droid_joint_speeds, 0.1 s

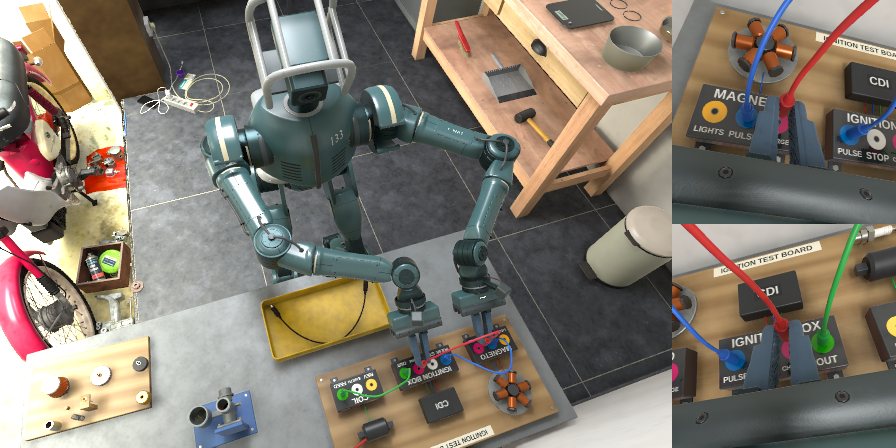R joints 88 -10 -91 56 -140 70 75, 654 112 89, 78 0 -62, 1 -100 1, 11. L joints 91 53 -96 96 -133 51 61, 649 276 84, 79 0 -62, 0 -100 0, 11. Torso joints 255. Base. Camera 806 -147 1050, -49 15 -86, 28 96 1

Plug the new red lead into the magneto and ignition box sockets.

[-0.06, 0.01, -0.05, 0.04, -0.06, -0.01, 0.08, 1.00, -0.11, -0.04, -0.01, -0.06, -0.11, -0.07, 0.07, 1.00, 0.000, 0.000, 0.000, 0.00]
